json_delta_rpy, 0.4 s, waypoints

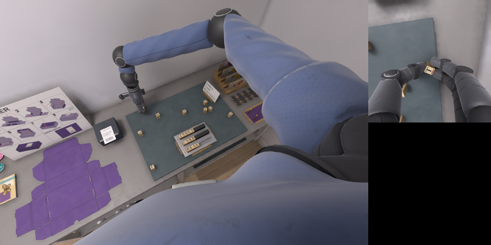R 749 33 49, 0 0 -100, 100 -2 0, 13, tips 0 -20 177, 15 11 178, -15 18 179. Head -19 60. Camera 121 -25 896, 46 -16 -87, -33 -95 0

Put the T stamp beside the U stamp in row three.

{"arm": {"position": {"x": -1.4, "y": -0.7, "z": 3.7}, "rotation": {"roll": 0.0, "pitch": 0.0, "yaw": 0.5}, "grip": 0.00, "thumb": {"thumb_x": 0.0, "thumb_y": 5.6, "thumb_z": -2.1}, "index": {"index_x": 0.0, "index_y": -3.3, "index_z": -1.1}, "middle": {"middle_x": 0.0, "middle_y": -5.0, "middle_z": -2.0}}, "head": {"pan": 0.0, "tilt": -0.2}}
